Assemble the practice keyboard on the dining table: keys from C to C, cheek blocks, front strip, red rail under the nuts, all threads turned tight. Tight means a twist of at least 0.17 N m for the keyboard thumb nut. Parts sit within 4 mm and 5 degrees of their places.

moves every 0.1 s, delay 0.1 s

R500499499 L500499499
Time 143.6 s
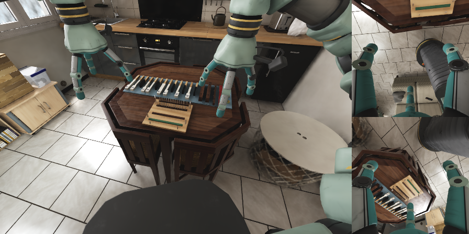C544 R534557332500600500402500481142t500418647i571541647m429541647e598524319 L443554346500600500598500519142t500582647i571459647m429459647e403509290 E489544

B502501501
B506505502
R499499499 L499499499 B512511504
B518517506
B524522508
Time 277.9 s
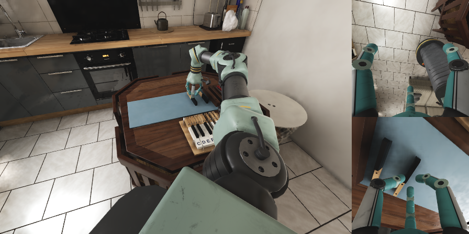C543 R527622432499600500405499468026t500478647i518511646m482510647e550552366 L378554270500600500555500583142t500582647i571459647m429459647e389510201 E444543

R500513498
R500506498
hold
hold
Rt500505500i497498500m504498500
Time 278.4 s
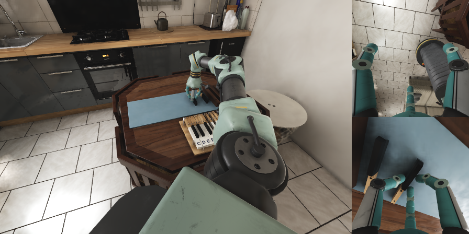C543 R527628432499600500405499468026t500478647i518511646m482510647e548554366 L378554270500600500555500583142t500582647i571459647m429459647e389510201 E444543

Rt500506500i496497500m505497500
Rt500506500m505497500
Rt500506500i496497500m505497500
Rt500501499i496497500m501499499
Ri495497500
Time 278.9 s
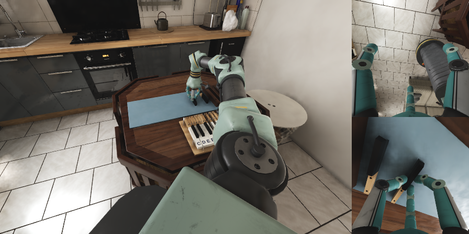C543 R527628432499600500405499468016t500484648i514509647m487508648e548554366 L378554270500600500555500583142t500582647i571459647m429459647e389510201 E444543

Ri495496499
Ri494496499
Ri498498499m501499500
Rt500506498i495496497m505497498
Rt500510496i491494494m510494495
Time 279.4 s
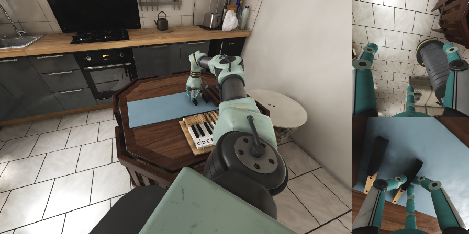C543 R527628432499600500405499468013t500482647i510507647m487508646e548554366 L378554270500600500555500583142t500582647i571459647m429459647e389510201 E444543

Rt500512495i489492493m511493494
Ri492492494m507493495
Ri491492494m507494495
hold
hold
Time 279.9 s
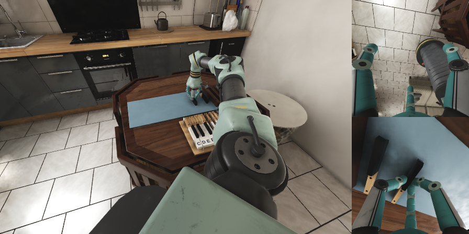C543 R527628432499600500405499468007t500484647i506506645m493506644e548554366 L378554270500600500555500583142t500582647i571459647m429459647e389510201 E444543

R500495498
R500492498
R501486497
R502479494
R504469486
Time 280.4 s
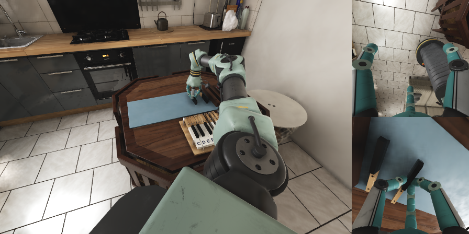C543 R527625432499600500405499468007t500484647i506506645m493506644e549553366 L378554270500600500555500583142t500582647i571459647m429459647e389510201 E444543

R507464475
R511470461
R515481450500500499500
R517492443
R517496439
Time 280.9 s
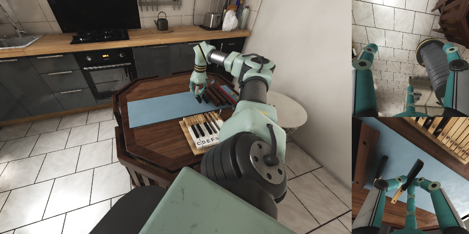C543 R531614418500600501405500468007t500484647i506506645m493506644e567552359 L378554270500600500555500583142t500582647i571459647m429459647e389510201 E444543

R518498437500500499500e545530468
R518498437e541528466
R518499437e536525466
R518499437500500500500e533519465
R517499440e529515466
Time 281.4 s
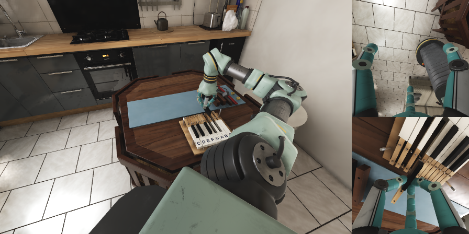C543 R539613390501600502405501469007t500484647i506506645m493506644e589565344 L378554270500600500555500583142t500582647i571459647m429459647e389510202 E444543

R516499445e526506468
R511502459499500499500t500511495i493491495m506493496
R507506475
R503508489
R501506496
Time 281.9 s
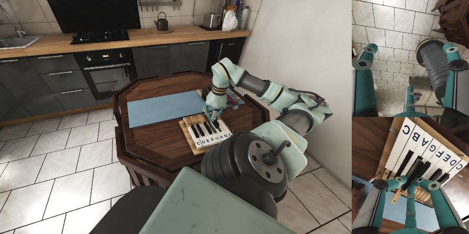C543 R545615372501600502405502469007t500484647i505506645m493506644e600570331 L378554270500600500555500583142t500582647i571459647m429459647e389510202 E444543

hold
hold
hold
hold
hold
R501499499
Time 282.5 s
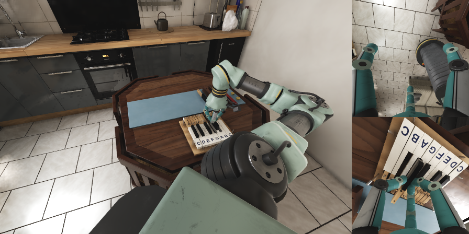C543 R545616371501600502405502469007t500484647i505506645m493506644e600570330 L378554270500600500555500583142t500582647i571459647m429459647e389510202 E444543

hold
R500500499
R499502499
R499504499
R499505499500500501500
R500505499
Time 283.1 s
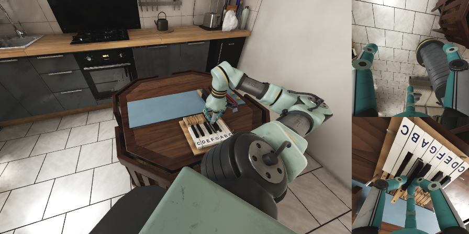C543 R544618371502600502405502469007t500484647i505506645m493506644e600571330 L378554270500600500555500583142t500582647i571459647m429459647e389510202 E444543

R499505499500501501500
R499506498500502500500
R500507499
R500508499
R501508499t500510496i494493495m505494497
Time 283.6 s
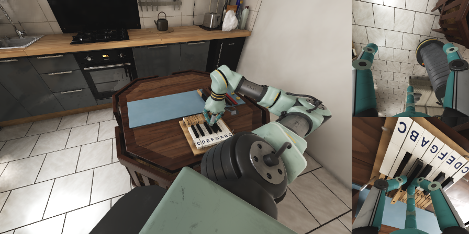C543 R544621371501600501404501471007t500484647i506506645m493506644e600572330 L378554270500600500555500583142t500582647i571459647m429459647e389510202 E444543

Rt500504498i497497498m502498498
R500501498t500499500i501500500m499500500
Rt500498500i502501500m498501500
Rt500497500i503502500m497501500
Rt500497499i504502500m496502500
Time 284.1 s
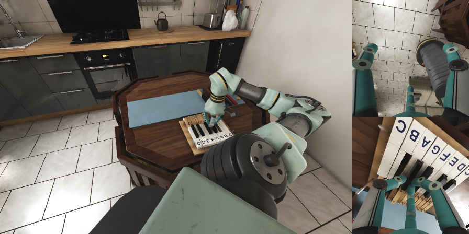C543 R544624371501600501404501471011t500481647i507507645m491507645e600573329 L378554270500600500555500583142t500582647i571459647m429459647e389510202 E444543

Ri505502500
Rt500501500i507502501m496502501
Rm496501501
Rm497501501
R500497499i503502501
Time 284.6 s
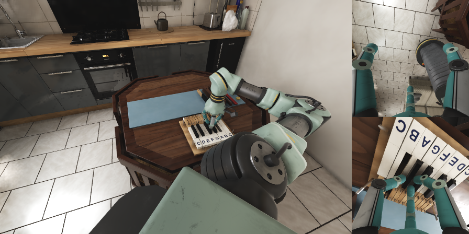C543 R544623371501600501404501471019t500480647i514509646m486509645e600573329 L378554270500600500555500583142t500582647i571459647m429459647e389510202 E444543

hold
Ri503502501
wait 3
Ri501502500
R500499499
hold
hold
R500491499
R500481500
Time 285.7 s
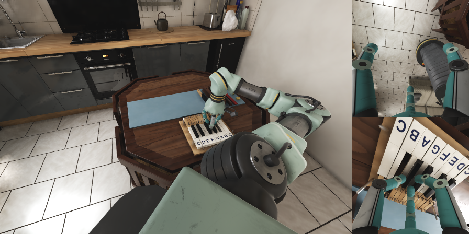C543 R544623371501600501404501470021t500481647i516510646m485509646e600573330 L378554270500600500555500583142t500582647i571459647m429459647e389510202 E444543

R500466503i500502501
R501457508i500500501m499500501e495482512
R501461522i500499500e491482517
R500473534m499500501e485485522
R500486536m499500500
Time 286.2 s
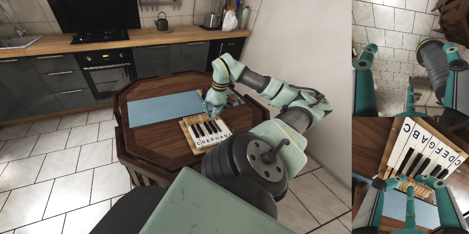C543 R544610375501600501404501471023t500481647i517511647m484510646e599567333 L378554270500600500555500583142t500582647i571459647m429459647e389510202 E444543

R500494529i500499500
R501498515
hold
hold
R500498499
